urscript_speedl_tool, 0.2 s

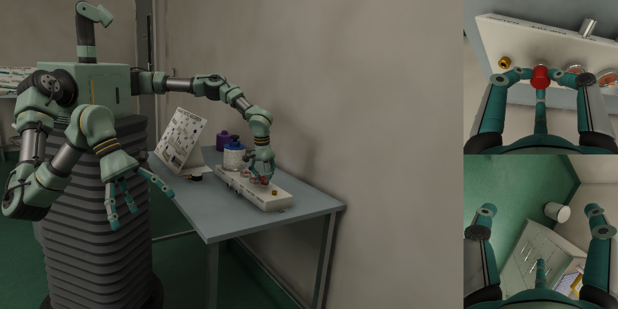R -207 358 693, 49 85 -19, 44 -44 -78, 142, tips 0 -82 147, 71 41 147, -71 41 147. L 153 453 1181, 14 99 9, -92 10 37, 28, tips 0 21 144, 18 -12 145, -20 -12 147. Base. Camera 547, 1 29 96, 100 -5 0

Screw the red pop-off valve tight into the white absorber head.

speedl(in_tool([0.000, 0.000, 0.000, 0.00, 0.00, 0.00]), a=5) # right
rq_move(0) # right
set_thumb([0.000, 0.000, 0.000]) # right
set_index([0.000, 0.000, 0.000]) # right
set_middle([0.000, 0.000, 0.000]) # right
speedl(in_tool([0.001, 0.002, 0.000, 0.00, 0.00, 0.00]), a=5) # left
rq_move(231) # left
set_thumb([0.000, 0.030, 0.014]) # left
set_index([0.049, -0.031, 0.036]) # left
set_middle([-0.056, -0.023, 0.037]) # left
set_base([0.000, 0.000, 0.00])
